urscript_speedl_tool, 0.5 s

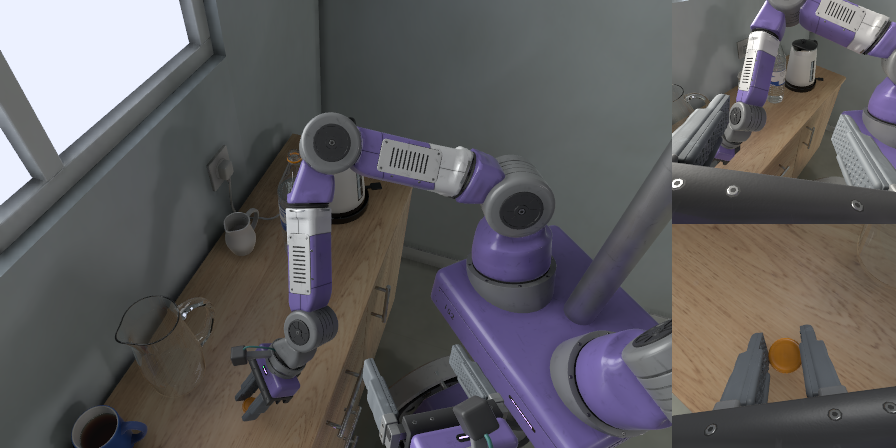R -163 885 349, -55 79 -27, -44 0 90, 30. L 89 504 239, -25 29 92, 97 12 22, 94. Camera 951, 0 74 67, 100 0 0

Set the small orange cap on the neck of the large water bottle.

speedl(in_tool([0.081, 0.115, -0.191, -0.21, 0.00, 0.25]), a=5) # right
rq_move(255) # right
speedl(in_tool([-0.090, 0.027, 0.215, 0.12, 0.08, -0.08]), a=5) # left
rq_move(0) # left
